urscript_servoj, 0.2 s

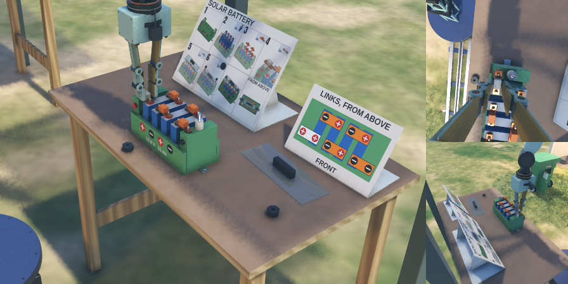R joints 42 39 125 -2 16 50, 487 -415 956, -1 -1 -100, 100 0 -1, 27. Torso joints 231. Base. Camera -320 -1713 1787, 53 65 -55, 79 -61 3
servoj([0.7313, 0.6822, 2.1815, -0.0402, 0.2760, 0.8748])
rq_move(216)
set_torso([0.231])
set_base([0.000, 0.000, 0.0000])

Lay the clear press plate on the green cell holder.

servoj([0.7320, 0.6392, 2.1723, -0.0334, 0.3288, 0.8671])
rq_move(192)
set_base([0.000, 0.000, -0.0003])
